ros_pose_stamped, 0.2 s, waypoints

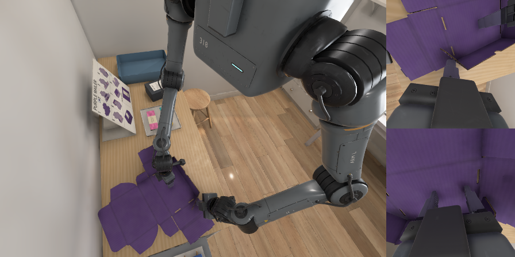R 296 -14 15, 0 0 -100, 1 -100 0, 66. L 237 184 63, 11 -44 -89, -50 -80 34, 0. Base. Camera 423 295 930, -38 -44 -81, -80 60 6
right_pose: {position: {x: 0.2959, y: -0.0139, z: 0.0148}, orientation: {x: 1.000, y: 0.003, z: 0.001, w: 0.000}}
right_gripper: {position: 0.0659}
left_pose: {position: {x: 0.2370, y: 0.1837, z: 0.0626}, orientation: {x: 0.941, y: -0.243, z: 0.110, w: 0.208}}
left_gripper: {position: 0.0000}
base: {forward: 0.0000, left: 0.0000, turn_left: 0.000}

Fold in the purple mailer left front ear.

right_pose: {position: {x: 0.2932, y: -0.0153, z: 0.0068}, orientation: {x: 1.000, y: 0.003, z: 0.001, w: 0.000}}
right_gripper: {position: 0.0664}
left_pose: {position: {x: 0.2459, y: 0.1546, z: 0.0645}, orientation: {x: 0.952, y: -0.182, z: 0.083, w: 0.230}}
